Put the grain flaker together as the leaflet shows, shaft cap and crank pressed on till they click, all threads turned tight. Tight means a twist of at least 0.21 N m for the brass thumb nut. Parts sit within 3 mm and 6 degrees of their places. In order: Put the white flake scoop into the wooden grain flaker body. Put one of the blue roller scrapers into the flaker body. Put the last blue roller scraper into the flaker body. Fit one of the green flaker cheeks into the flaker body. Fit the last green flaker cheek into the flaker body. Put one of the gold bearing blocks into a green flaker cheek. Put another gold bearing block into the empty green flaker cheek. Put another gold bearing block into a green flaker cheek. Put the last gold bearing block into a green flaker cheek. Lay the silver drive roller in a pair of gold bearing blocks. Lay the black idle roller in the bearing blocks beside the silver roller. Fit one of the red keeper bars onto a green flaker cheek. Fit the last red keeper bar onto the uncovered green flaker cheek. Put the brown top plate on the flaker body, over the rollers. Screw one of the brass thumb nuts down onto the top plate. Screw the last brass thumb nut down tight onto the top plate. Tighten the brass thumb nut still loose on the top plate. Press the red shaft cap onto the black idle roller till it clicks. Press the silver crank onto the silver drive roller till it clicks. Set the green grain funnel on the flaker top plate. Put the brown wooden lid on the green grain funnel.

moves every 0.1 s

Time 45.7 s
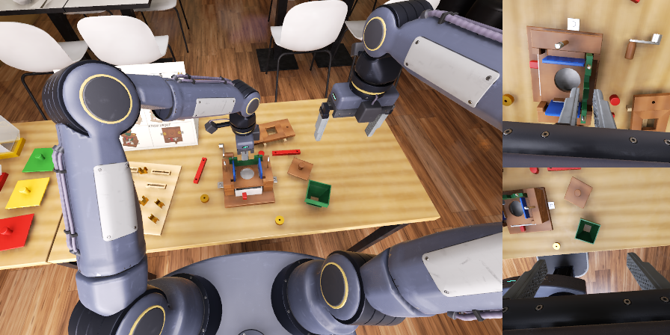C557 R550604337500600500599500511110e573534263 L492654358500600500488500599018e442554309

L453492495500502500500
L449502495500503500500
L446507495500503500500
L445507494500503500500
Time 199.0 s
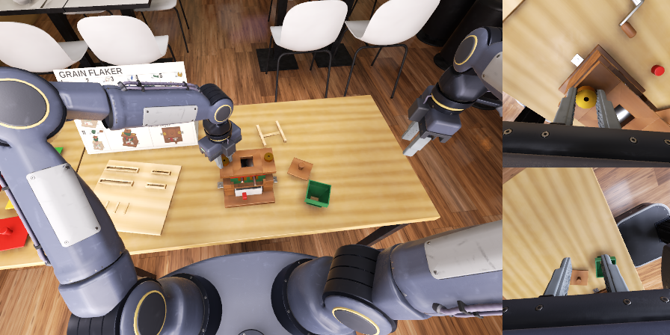C557 R591612336500600499471499404040e575534262 L477649348501600500580500561026e420556306

L498499499501556500500
L498499499501556500500e487514507
L499500499501556500500
L499499499501556500500e485519509
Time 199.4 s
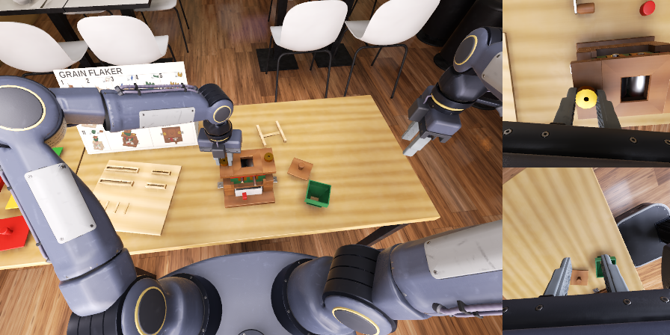C557 R591612336500600499471499404040e575534262 L477649348500600500600500494026e415562309

L499499499501554499500
L499499499501539499500
L499499499501524499500
L499499499500514500500
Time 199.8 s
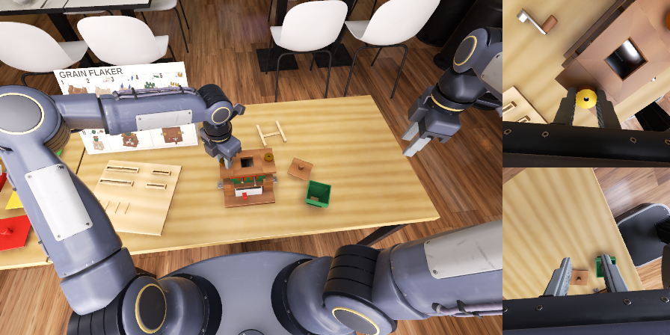C557 R591612336500600499471499404040e575534262 L477649348501600500573500432026e411567311

L499499499500513500500
L499499499500512500500
L500500499500513500500e493515506
L500500498500513500500e484539515
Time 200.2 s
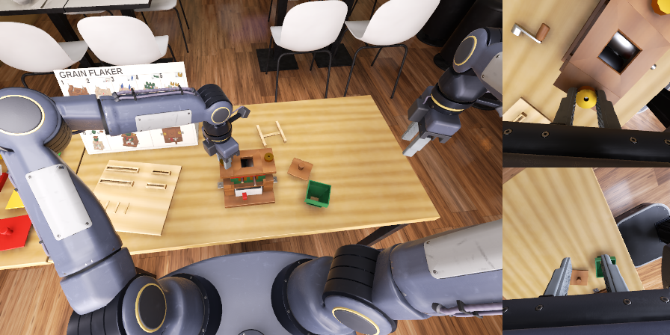C557 R591612336500600499471499404040e575534262 L477649348501600500559500419026e410570312

L501501497500514500500e479572525
L500500499500511500500e484587526
L499499499e493560515
hold
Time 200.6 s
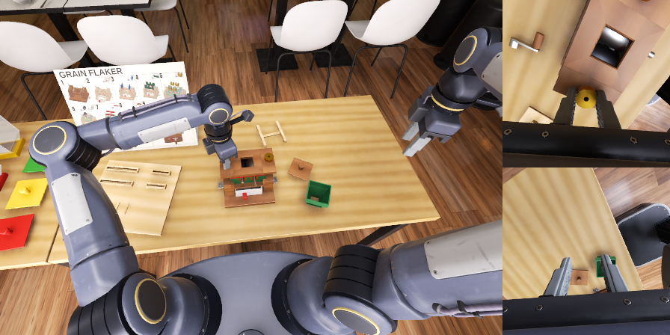C557 R591612336500600499471499404040e575534262 L477649348500600500547500411026e404597321

hold
hold
L499499499500500499512
hold
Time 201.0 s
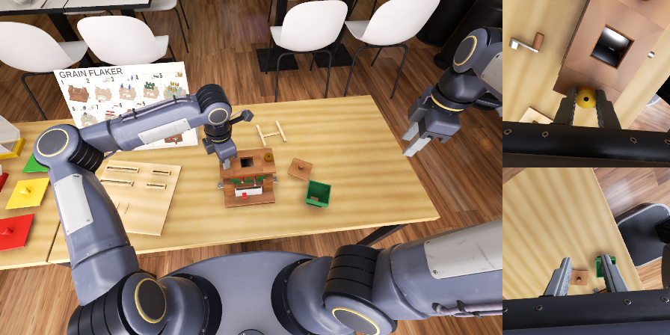C557 R591612336500600499471499404040e575534262 L477649348501600500546500411026e403598321

hold
hold
L500500499500493500500
L501500498500473500500
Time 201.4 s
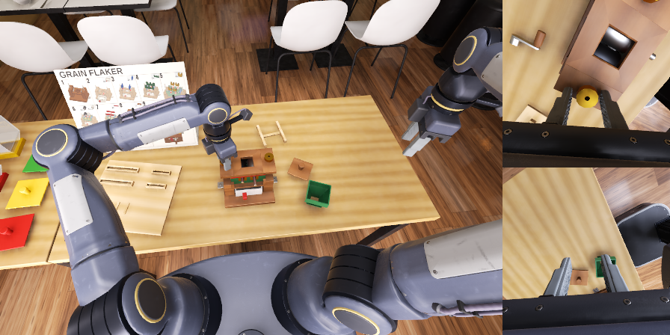C557 R591612336500600499471499404040e575534262 L477649348501600500554500416038e403598321

L501500498500454500500e501493499
L500499499500445500500
L499499499499444500500e500492498
L499499499499443499500
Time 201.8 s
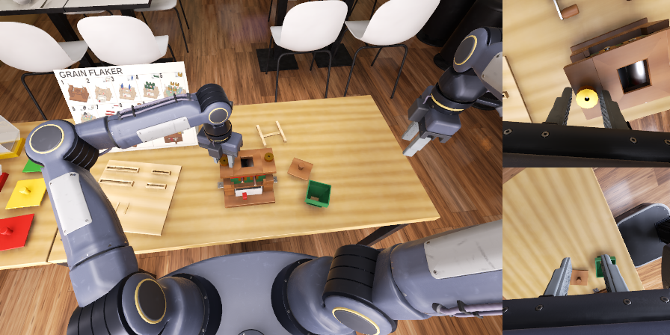C557 R591612336500600499471499404040e575534262 L477649348501600500598499478038e403594320

L500500499500442499500e500492498
L500499499500443500500
L500499499500444500500e502490498
L499499499500444500500
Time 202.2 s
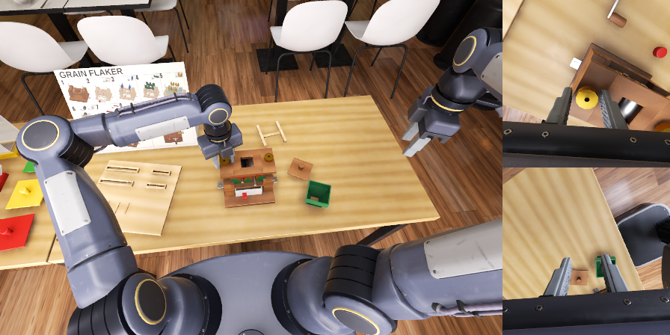C557 R591612336500600499471499404040e575534262 L477649348501600501582499557038e404590319

L499500499499443500500e501490497
L500499499499444500500
L500499499500444500500e503488497
L500499499500443500500
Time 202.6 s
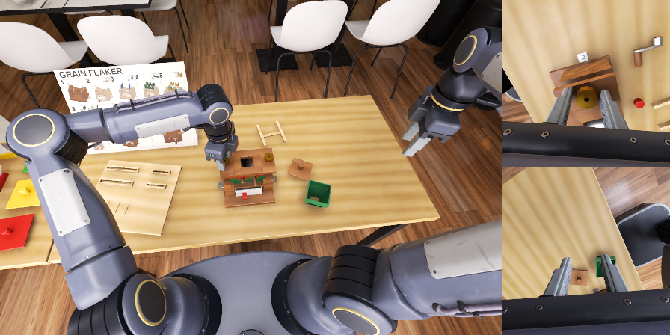C557 R591612336500600499471499404040e575534262 L477649348500600500515500599038e405584317

L499500499500443499500e503490497
L499499499500444499500
L499499499500444500500e504487496
L500499499499443500500
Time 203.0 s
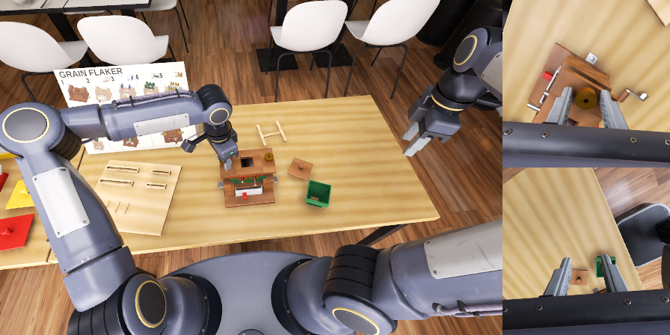C557 R591612336500600499471499404040e575534262 L477649348500600501437500578038e406579316

L500499499499444499500e505488496
L500499499500444499500
L499499499500443500500e505487496
L500499499500443500500
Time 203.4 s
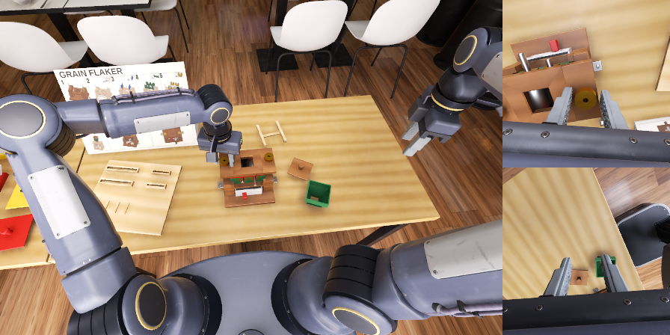C557 R591612336500600499471499404040e575534262 L477649348500600500400500508038e408573314

L500500499499444500500e507487495
L500499499499443499500
L499499499500443499500e506487494
L499499499500444500500
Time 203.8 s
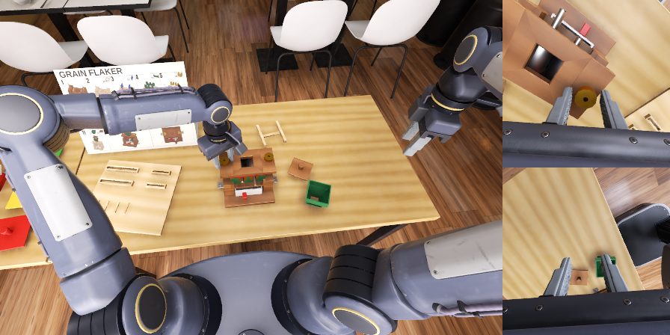C557 R591612336500600499471499404040e575534262 L477649348501600500427501431038e411567311

L500500499500444500500e509487495
L500499499500444500500
L499499499500443500500e509488494
L499499499500443499500
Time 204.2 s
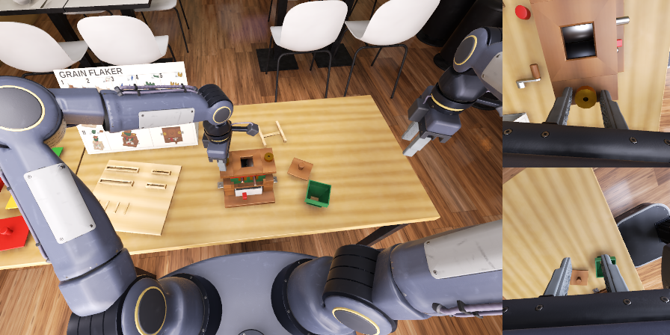C557 R591612336500600499471499404040e575534262 L477649348500600500499500400038e415561309

L499499499500448499500
L500499499500459500500e514485493
L500500499499470500500e523479490
L500500498499476500500e538471483
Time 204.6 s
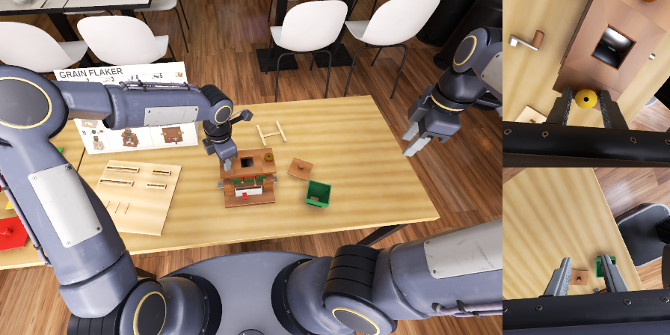C557 R591612336500600499471499404040e575534262 L477650348501600500549500413038e422554305

L500499499500477500500e548468477
L500499499501475500500e553472476
L498499500500473500500e556479477
L498499499500472500500e557486479
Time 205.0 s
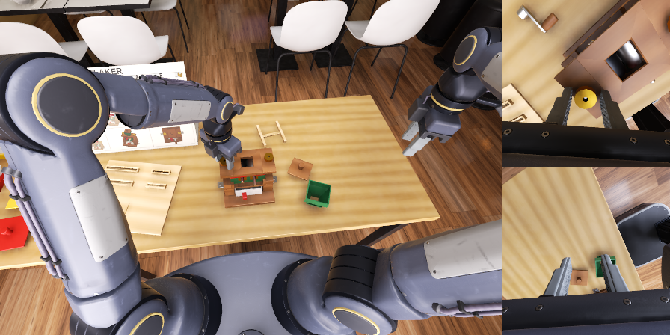C557 R591612336500600499471499404040e575534262 L477650348501600500577499436038e443543296

L498499500500472500500e556492481
L498499500500478500500e545497485
L499499500501489501500
hold
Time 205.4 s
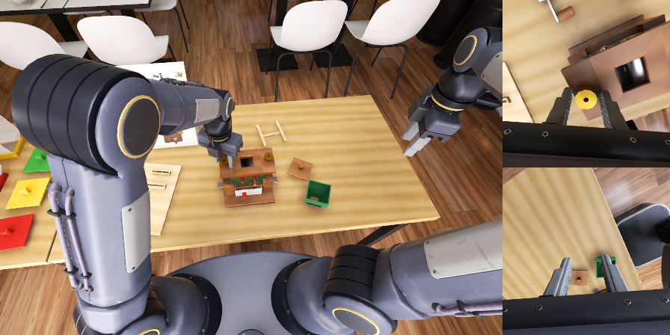C557 R591612336500600499471499404040e575534262 L477649348501600500592499462038e460541289

L498499499500500500500
L498499499500500500462
L499499499500500500500
hold
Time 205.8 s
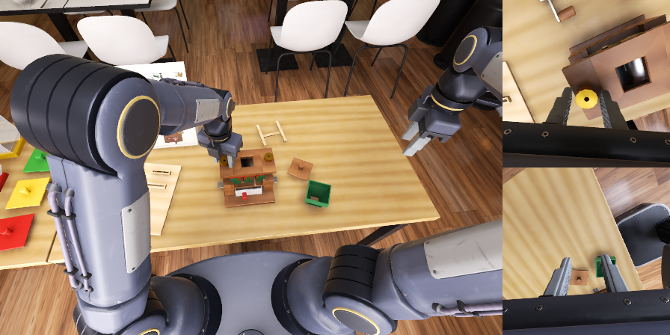C557 R591612336500600499471499404040e575534262 L477649348500600501593500462038e461541289

hold
L499500499
hold
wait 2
L499500499500522500500e500500501
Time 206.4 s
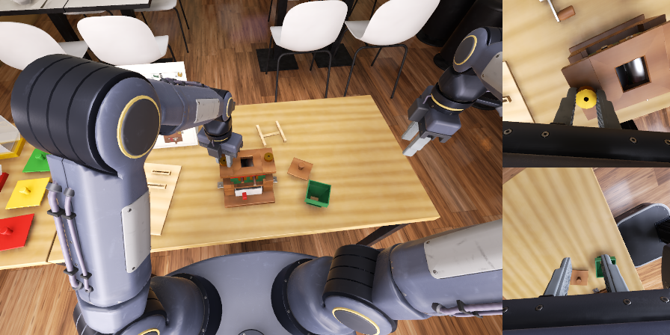C557 R591612336500600499471499404040e575534262 L477649348500600500593500462026e461541289

L499500499500545500500
L499500499500556500500
L499500499500557500500
L499500499500557500500
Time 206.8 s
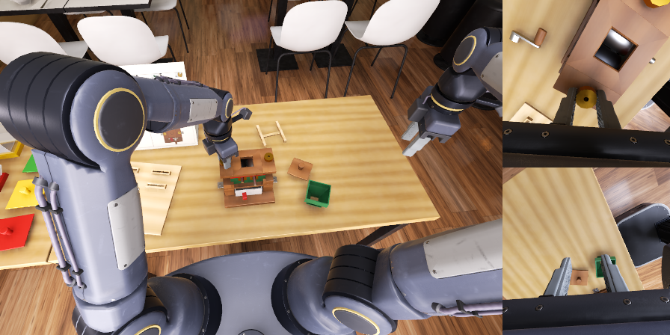C557 R591612336500600499471499404040e575534262 L477649348501600500545500411026e455541291

L499500499501556500500
L499500499501556500500
L499500499501556500500
L499500499501556500500
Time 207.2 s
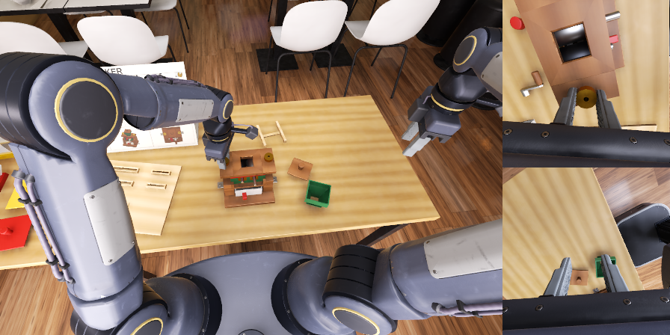C557 R591612336500600499471499404040e575534262 L477649348500600500476500403026e448542294

L499500499501556500500
L499500499501557500500
L499500499501557500500
L499500498501556500500
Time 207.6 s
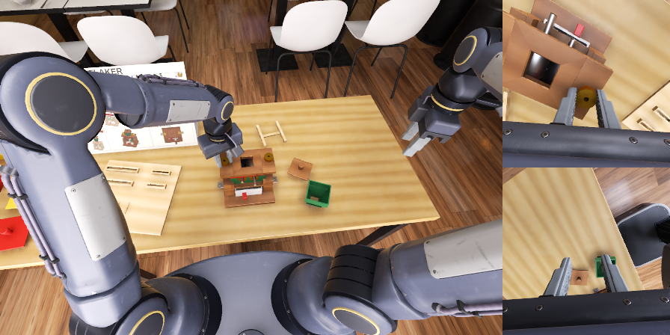C557 R591612336500600499471499404040e575534262 L477649348500600500408500460026e441543297

L499500498501556499500
L499500498500556499500
L499500498500555500500
L499500498500555500500
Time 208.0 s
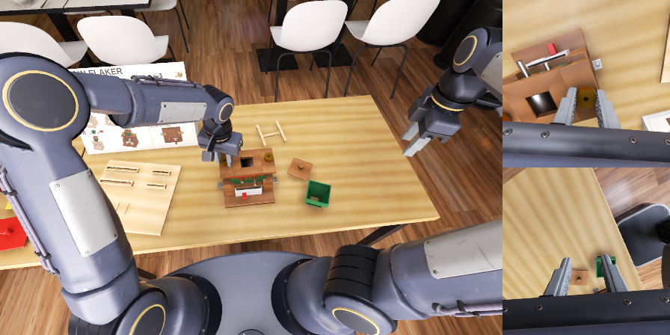C557 R591612336500600499471499404040e575534262 L477649348500600500408500538026e434546299

L499500498500557500500
L499500498500556500500
L499500498501555500500e483510508
L499500499501555500500
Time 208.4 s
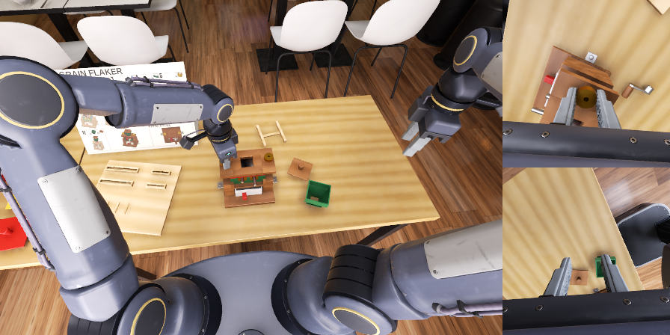C557 R591612336500600499471499404040e575534262 L477649348500600500465500594026e428550302

L498500499501555500500
L498500499501557500500
L498500499501556500500
L499500499501556500500
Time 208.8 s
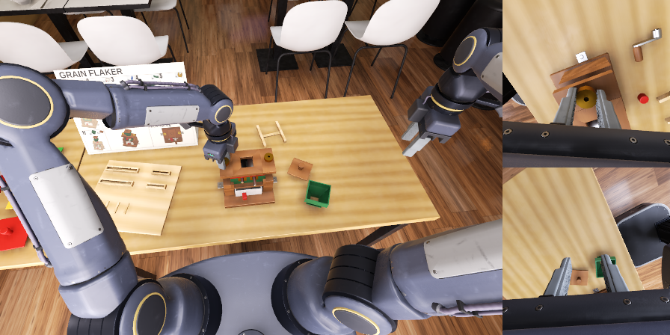C557 R591613336500600499471499404040e575534262 L477650348501600500543500590026e422554305

L499500499501557500500
L499500499501556500500
L499500499501556500500
L499500499501557500500
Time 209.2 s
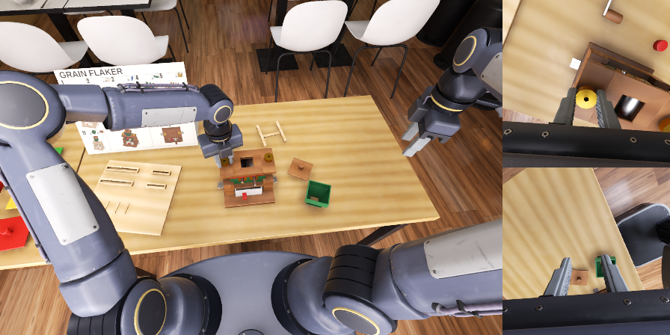C557 R591613336500600499471499404040e575534262 L477650348500600500591500540026e418558307

L499500499501557500500e487515506
L499500499501556500500e484520508
L499500499501554500500
L499499499500543500500
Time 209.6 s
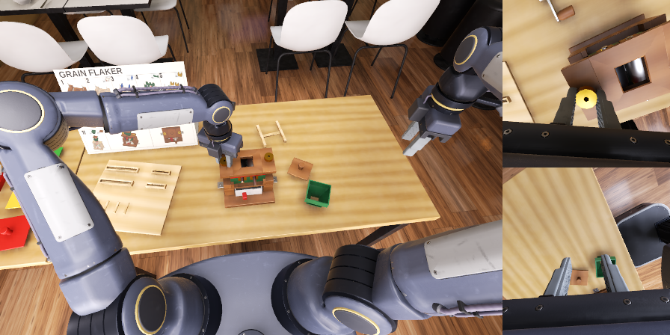C557 R591612336500600499471499404040e575534262 L477649348500600500589500454026e413565310

L499499499500529500500
L499499499500523500500
L499500499500522500500
L499500498500523500500e489522509
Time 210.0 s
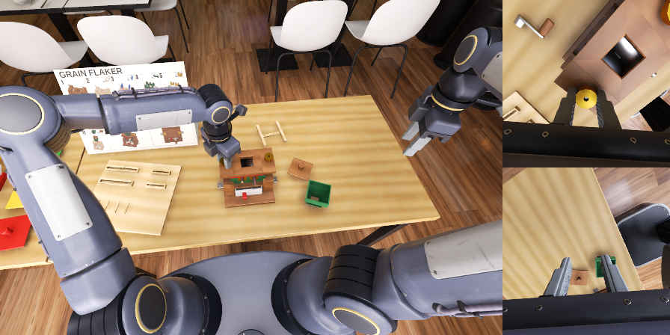C557 R591612336500600499471499404040e575534262 L477649348501600500567500426027e411567311

L499500499500519500500e483538515
Le487530511
hold
hold
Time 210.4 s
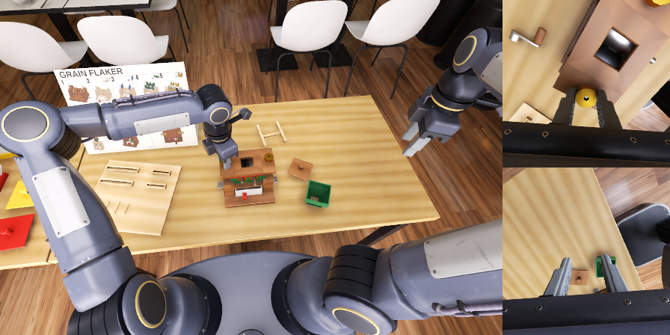C557 R591612336500600499471499404040e575534262 L477649348501600500554500416027e406578315

hold
L500500499501501500512
hold
hold
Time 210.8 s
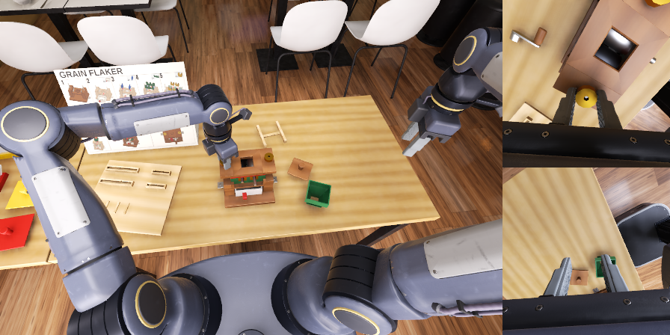C557 R591612336500600499471499404040e575534262 L477649348501600500554500416028e406578315

hold
hold
hold
L500499499500490500500
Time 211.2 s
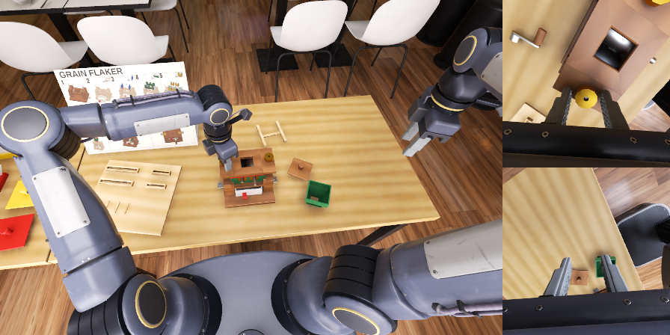C557 R591612336500600499471499404040e575534262 L477650348500600501555500416039e406578315

L500499499500468500500
L499499499500451500500e504489496
L499499499500444500500
L499499499499443499500
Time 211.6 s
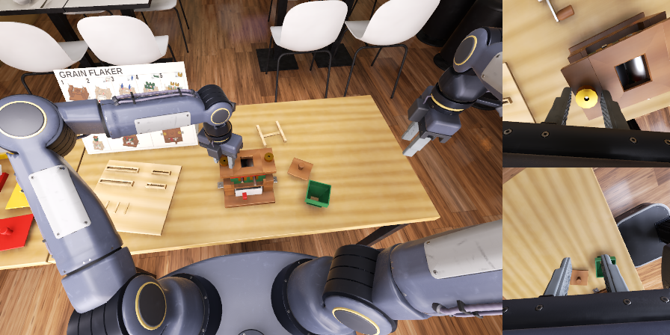C557 R591612336500600499471499404040e575534262 L477649348500600500592500460039e408573314

L500499500500443499500
L499499499500444500500e507488495
L500499499500443500500
L500500499500443500500
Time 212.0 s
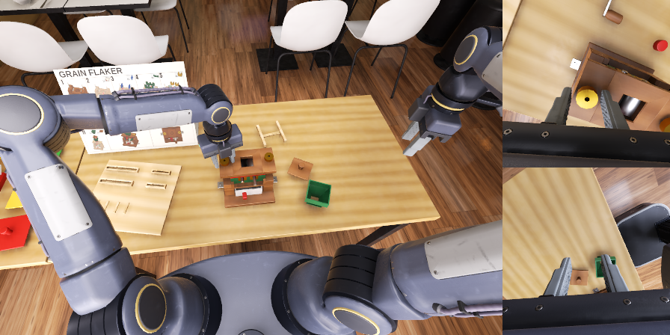C557 R591612336500600499471499404040e575534262 L477649348501600501587499549039e411567311

L500499499500443500500
L499499499499443499500e508488495
L499499499500443499500
L499500499500443500500
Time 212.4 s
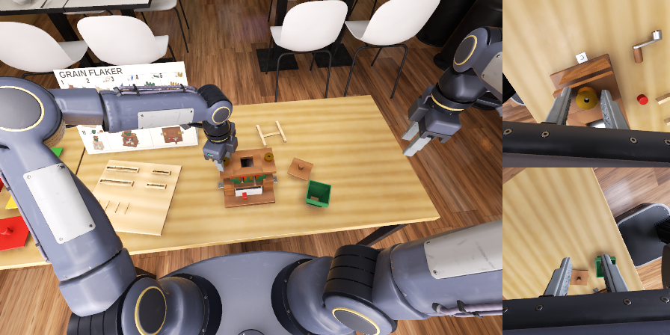C557 R591612336500600499471499404040e575534262 L477649348501600500533499594039e415561309

L500499499500443500500
L500499499499443500500e510490495
L500499499499443499500
L499500499500444500500
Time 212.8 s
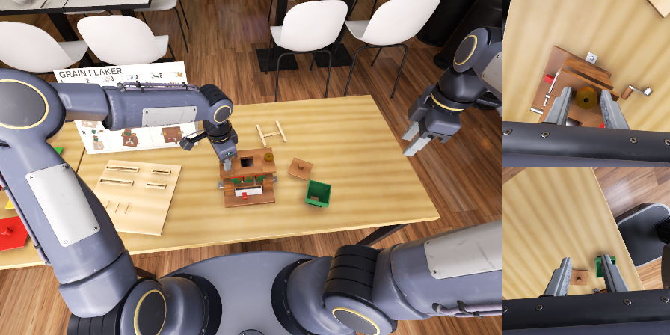C557 R591612336500600499471499404040e575534262 L477649348501600500444500583039e420556306

L499499499500443500500
L500499499500443500500
L500499499500444500500e511492495
L500499499500445499500
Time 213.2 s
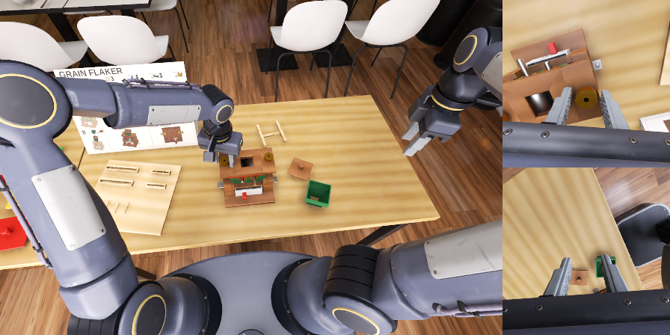C557 R591612336500600499471499404040e575534262 L477649348500600501401500515039e425551303

L499500499500444499500
L499499499499444500500
L499499499499443500500
L499499499500444500500
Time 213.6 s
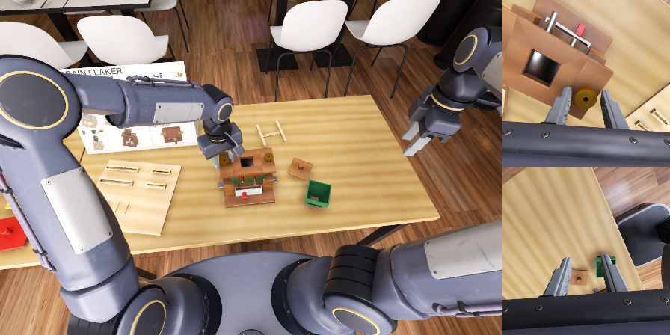C557 R591612336500600499471499404040e575534262 L477649348500600500415500448039e431548301

L499500499500443500500
L500496499500454500500e509494495
L500489499500475500500
L505484500
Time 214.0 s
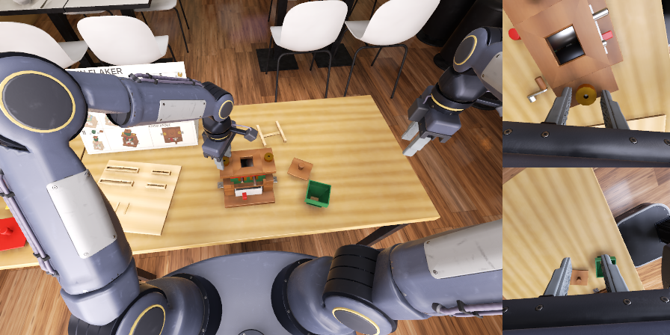C557 R591612336500600499471499404040e575534262 L477647348500600500463500407039e435545298

L516485501
L530489502
L543495504
L550499505
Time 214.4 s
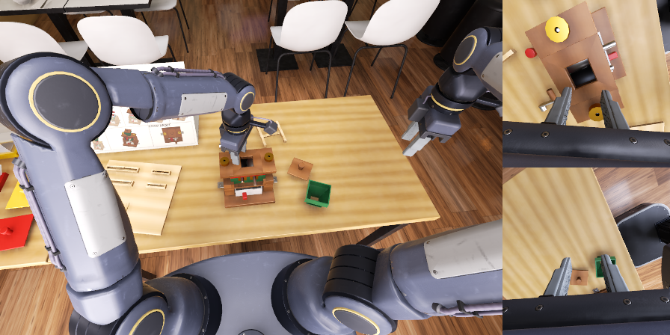C557 R591612336500600499471499404040e575534262 L491643350500600500463500407039e442546300

L551502505
L545502504
L536501503
L523500502
